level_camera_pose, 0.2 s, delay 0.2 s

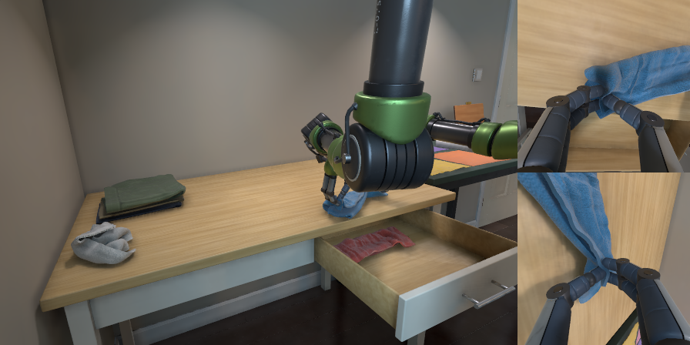R 361 314 935, -38 71 59, -39 -70 60, 0, tips 0 -4 142, 12 6 144, -12 7 144. L 224 317 822, 3 99 13, 88 -9 47, 0, tips 0 7 142, 12 -7 144, -12 -9 145. Base. Camera 1184, -1 26 97, 100 5 0
R590578484462571559461430560000t500500500i500500500m500500500 L556579456503599513588491547000t500500500i500500500m500500500 B500500500

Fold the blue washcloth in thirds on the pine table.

R591575492462576552454436561000t500517490i500486493m500485493 L554576460507600506581491558000t500482490i500515493m500516493
